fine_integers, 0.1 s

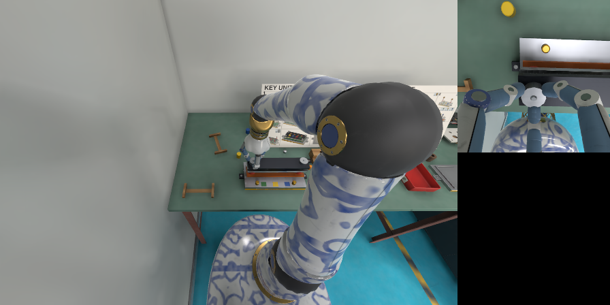R 410 52 129, -1 0 -100, -47 -88 0, 25, tips 0 -21 147, 18 10 146, -17 10 146. Base. Camera 16 151 687, 61 0 -79, 0 -100 0
41022,5230,12879,30465,-7609,-114,2517,0,-2149,14652,1796,980,14584,-1681,1046,14574,0,0,0

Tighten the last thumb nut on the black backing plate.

40920,5146,12953,28110,-13819,-81,1060,0,-1235,14245,517,428,13986,-597,330,13952,4,9,0
